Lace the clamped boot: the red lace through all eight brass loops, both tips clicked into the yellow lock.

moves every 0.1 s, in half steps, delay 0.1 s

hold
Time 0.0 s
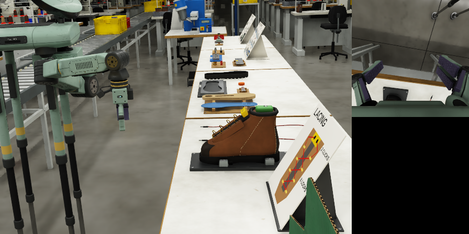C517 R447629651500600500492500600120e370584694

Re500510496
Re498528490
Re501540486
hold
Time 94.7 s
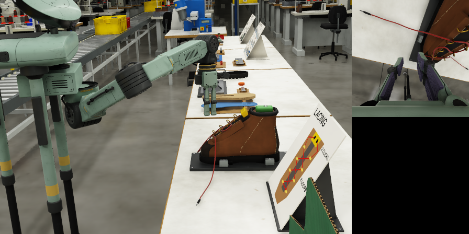C517 R527620656499600491514491401034e466577603

R461488378502592494500e406490444
R467498377504592494500e414506449
R471508377504590494500e426526449
R477520377502588496500e438536456
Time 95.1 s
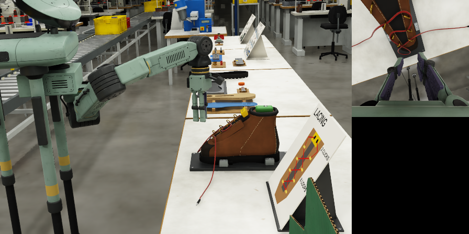C517 R520618631500600495450495413034e446575590

R483528377502588496500e441526466
R487536377502590498500e445518474
R490542384502584498500
R494552388502580498500
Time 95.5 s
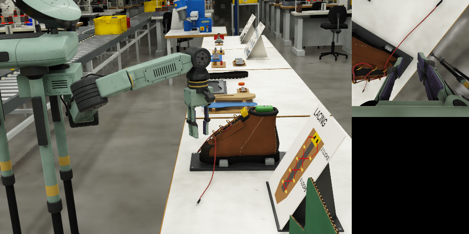C517 R517626602499600498405499468034e431582581

R496558392502578498500
R498564402502564498500
R499566416500548498500
R501564434500526498500
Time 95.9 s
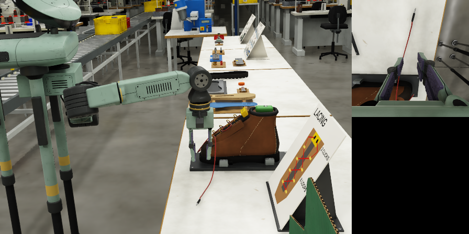C517 R516639581500600500401500515034e427587577

R502564446500512500500
R502562452498504500500
R502560458498502500500
R501546468
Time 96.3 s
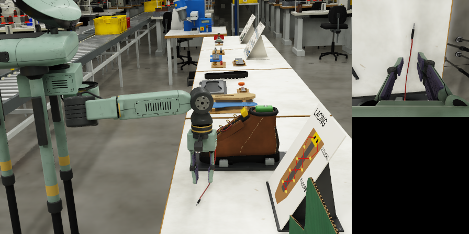C517 R517652571500600500402499521034e427594575

R501530478
R500516488
hold
hold
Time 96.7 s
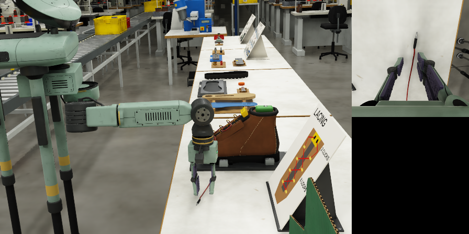C517 R517656568500600500402500521034e427597575

hold
R494502494500508500482
R487506485500514500500
R485512483500514500500
R488516488500510500500
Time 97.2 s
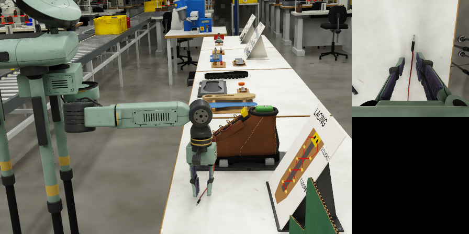C517 R515658565500600500404500528021e425597574

R494514494500506500500
R498510498
hold
R500502500
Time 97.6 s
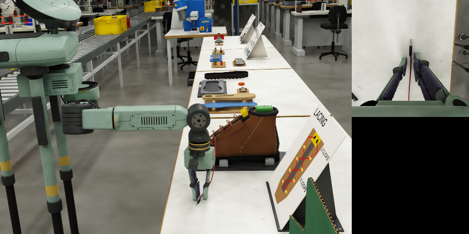C517 R514660564500600500405500530016e424598574

R500502500500500500492
R500502500500500500492
R500502500500500500492
R500502500500500500494
R500500500500500500495
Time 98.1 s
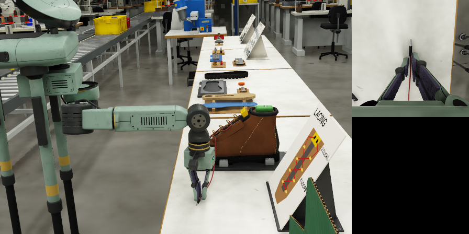C517 R514660564500600500405500530005e424598574

hold
hold
hold
hold
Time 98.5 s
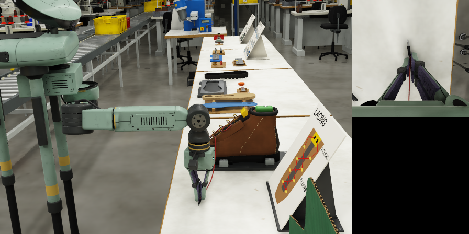C517 R514660564500600500405500530002e424598574

hold
hold
hold
R500486504500494500500
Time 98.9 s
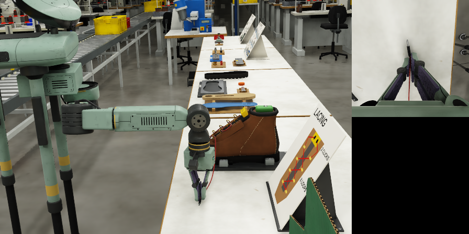C517 R514660564500600500405500530002e424598574

R500468508500484500500
R501442520500460498500
R503424530498438496500
R504418542498424496500
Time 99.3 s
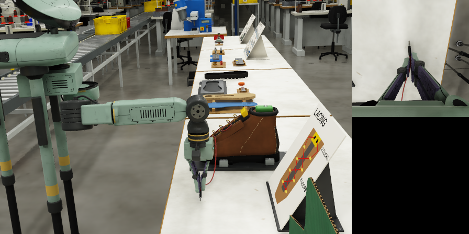C517 R514651567501600500401501510002e424595575

R504424552496418494500
R506432564494412492500e490490502
R507438570492414488500
R509444576491414486500
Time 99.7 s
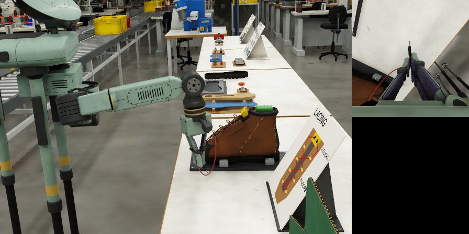C517 R515635579507600498413506452002e422590576

R509452582489414484500
R509460586485416481500
R509466588481418479500
R509472588475420477500
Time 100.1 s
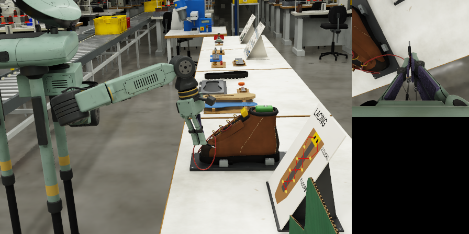C517 R517626597522597497459506409002e419590576

R509478588471422475500
R509484588467424473500
R507490586465428473500
R507496582467440477500
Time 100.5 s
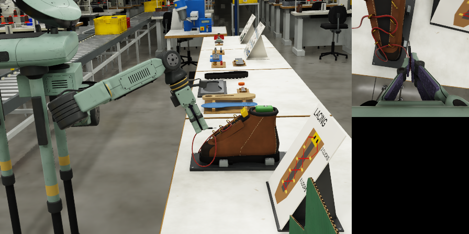C517 R518621615543590493513487402002e418591575

R507502576473456481500
R510514558484476487500
R514522541494488494500
R513520519
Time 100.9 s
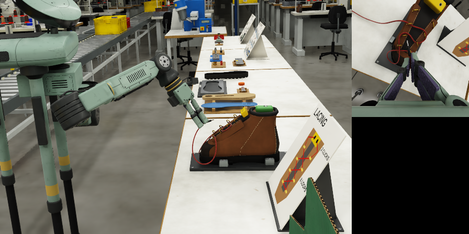C517 R519623630556583492536467413002e420592575

R510514506
R506508500500500500500
R504506498
hold
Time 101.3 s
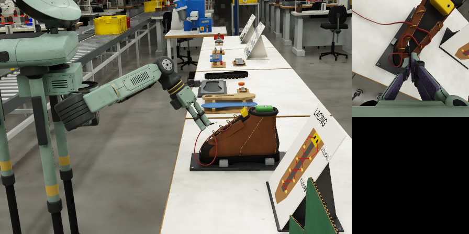C517 R521625631556583493537468413002e422593575

hold
hold
hold
hold
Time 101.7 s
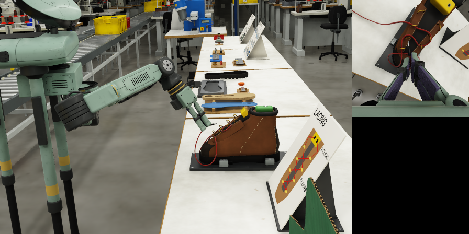C517 R521626631556583493537468413002e423593575

hold
hold
R500500500496502508500
R502500502491504518500
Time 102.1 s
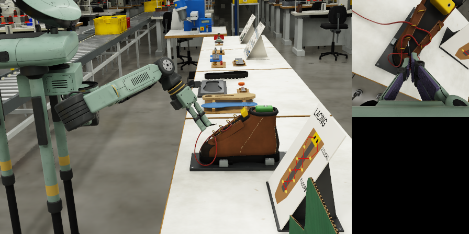C517 R521626631555583493537468413002e423593575

R504502504491506520500
R506506502493506516500
R504504500494504510500
R502502502496502506500
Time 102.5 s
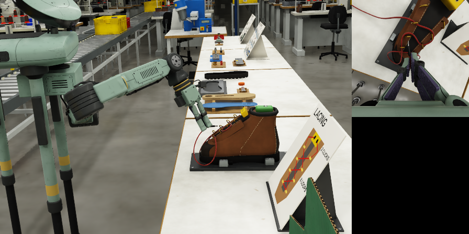C517 R522626631544588486538467413002e430586579

hold
R500500500
hold
hold
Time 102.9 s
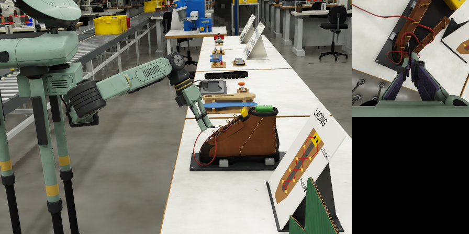C517 R522626632543589484538466414002e431585580

hold
hold
hold
hold
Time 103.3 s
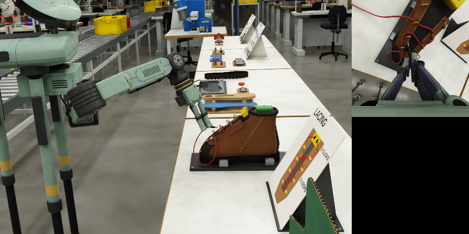C517 R522626632543589484538466414002e431585580

hold
hold
hold
hold
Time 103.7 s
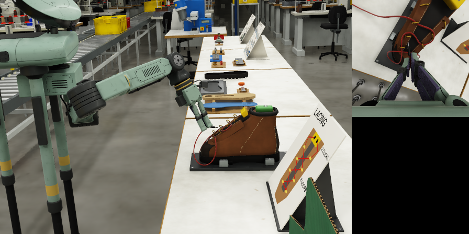C517 R522626632543589484538466414002e431585580

hold
hold
R500502500504496494500
R502502500507494486500
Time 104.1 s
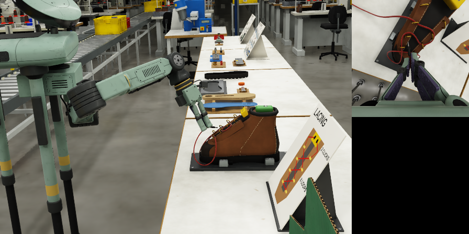C517 R522626632543589484538466414002e431585580

R504502500504496488500
R506504500502498494500
R510510500504496490500
R514514501509492480500
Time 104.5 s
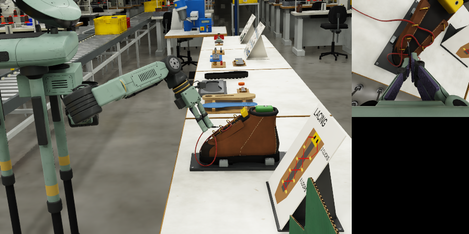C517 R523627632550586489538467414002e428588577

R512510500509492476500
R508506502509492480500
R506502504
R506498502
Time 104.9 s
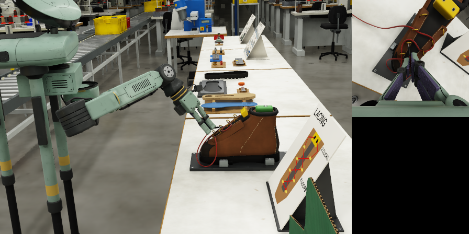C517 R526629632562578497538467414002e422598574

R508500502
R510506498498502504500
R508506498496506510500
R508502502493508516500
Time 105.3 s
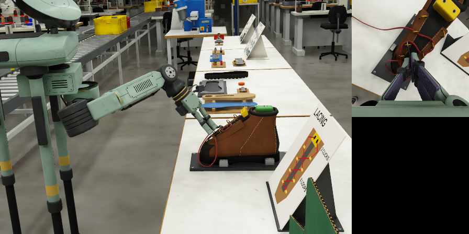C517 R527630632561579496538467414002e424598574

R506498504493508520500
R506496502493508520500
R508496502493510520500
R510496504495512520500
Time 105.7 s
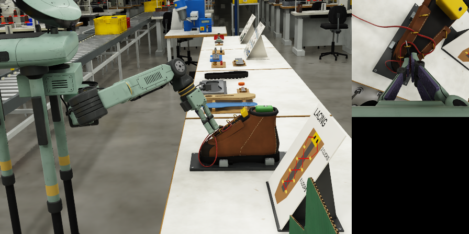C517 R529629633549586489537468413002e432590578

R510496506495512520500e551476526
R508498504495512520500e553494522
R506498504495512520500e557506522
R504498504495512520500
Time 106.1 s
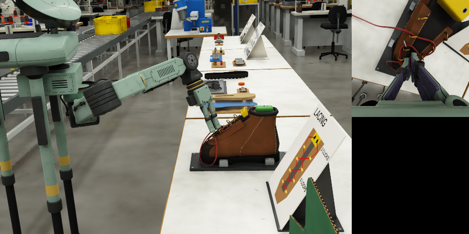C517 R531629634532593481534470411002e446586584

R506498504500510512500
R510498502502508504500
R512498500498498498500
R512496502494488498500
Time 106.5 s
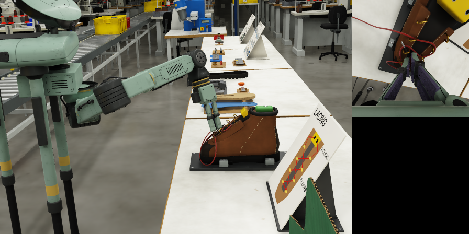C517 R532628634526594479530472409002e450585587

R508498504490482496500
R504498502490482496500
R502498500490482498500
R502498502490482498500
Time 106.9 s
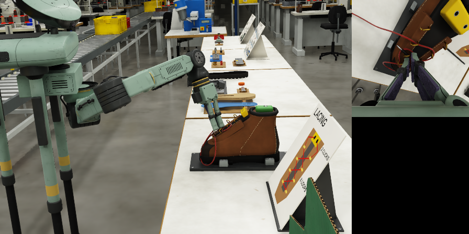C517 R534628635531592477540465415002e450584587

R502500502494488498500
hold
hold
hold
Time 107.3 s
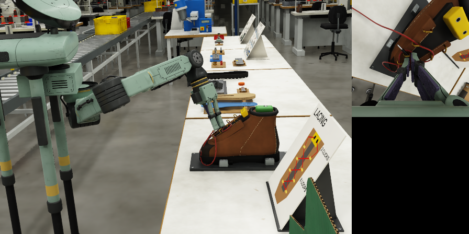C517 R534628635534591476545462420002e449584587

hold
hold
hold
hold
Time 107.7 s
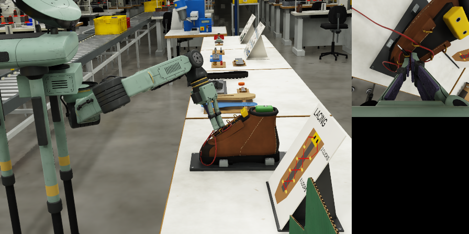C517 R534628635534591476545462420002e449584587

hold
hold
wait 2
R502500502500500500510
hold
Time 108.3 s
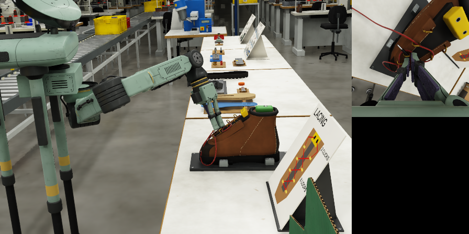C517 R534628635534591476545462420005e449584587

R500500500
hold
R496498498
R492492500
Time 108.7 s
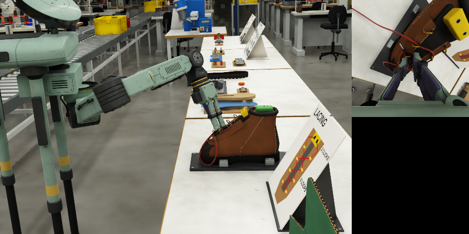C517 R534628635534591476545462420012e450584587

R490488500496494500500
R490486500492480498500
R492490500488468496500
R492494498486460493500
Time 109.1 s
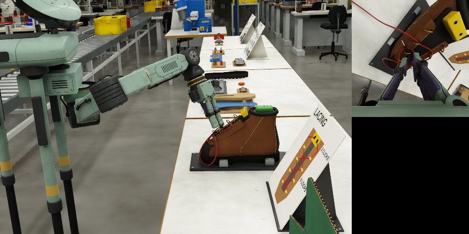C517 R532625635537589476552458426012e447583586

R494496498484454493500e467524475
R494496498484450491500
R496496498486456493500
R496496500488464494500
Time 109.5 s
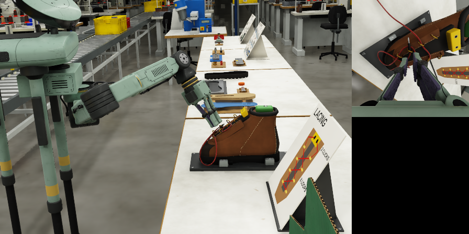C517 R531624635550584481570447452012e441587582

R498498502492476496500
R498500500494486498500
R500500500498492498500
hold
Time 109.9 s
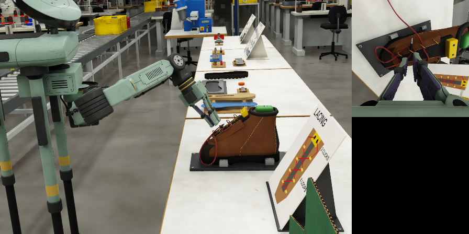C517 R530624635555582484575443466012e436590579

hold
hold
R504502510492506498512
R509506522484514493500
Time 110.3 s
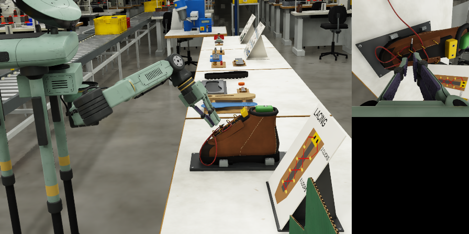C517 R531624635556581483574442467012e437589580

R516510541474522489500e579470541
R520510551468528487500e608470562
R522510557465530485500e617454586
R522508555463532483500
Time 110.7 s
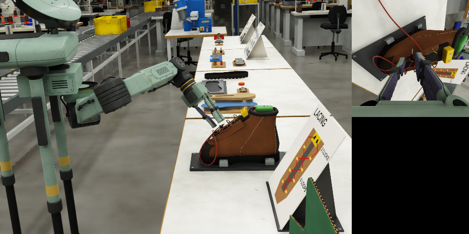C517 R534626643557572460564431467024e450584587

R520510543461532480500
R519510529463532483500
R514508511471526485500
R508504498480518489500
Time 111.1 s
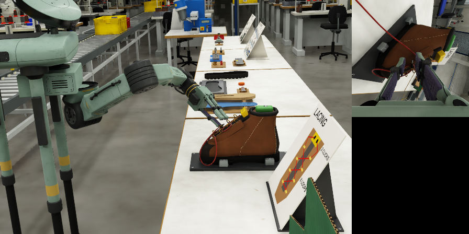C517 R538628651553550431547415475024e471576610

R502502492488510496500
R502502496494504498500
hold
hold
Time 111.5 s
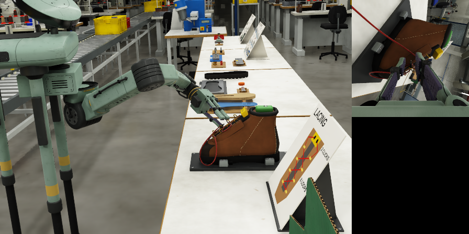C517 R539629651550542424542412479024e476576616

hold
R500502494500500500489
R502504488
R507504486
R506504488
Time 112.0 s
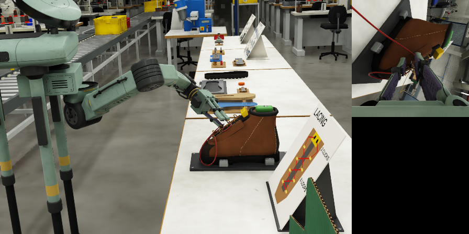C517 R539629649550542424542412479014e476576615

R506504490
R504504492
R504504494
hold
